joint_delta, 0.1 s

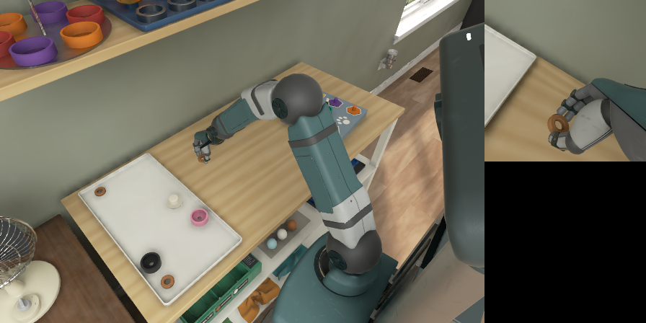R joints 13 32 106 4 10, 645 -111 85, 4 10 -99, 94 -35 0, 28, tips 15 25 124, 24 68 125, 6 69 125. Torso joints 619. Base. Camera 16 422 898, 45 -53 -72, -78 -63 -2

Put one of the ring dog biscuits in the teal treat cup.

R558487509504498485t501505499i500497499m500498499 B500500500
